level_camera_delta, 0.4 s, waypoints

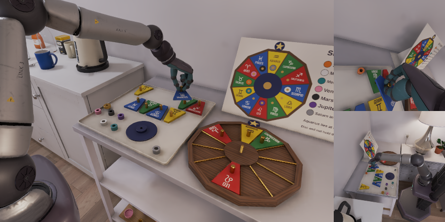R 48 358 719, 0 100 -4, 95 1 31, 4, tips 15 36 124, 24 55 125, 6 56 125, -10 41 60, -22 40 54. Base. Camera 462, -1 55 84, 100 3 0

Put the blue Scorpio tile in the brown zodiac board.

R593499366495456498496t501505498i499497499m500498499r500500500l501500500 B500500500
